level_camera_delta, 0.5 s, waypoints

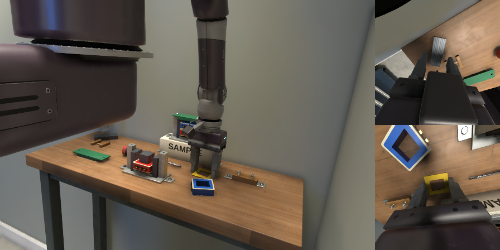R 70 311 653, 0 100 0, -88 0 47, 53. L -293 273 894, 11 99 8, 46 2 -89, 50. Base. Camera 323, 2 27 96, 100 -7 0

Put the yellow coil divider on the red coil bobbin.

R495480500500510499496 L500500500 B500500500
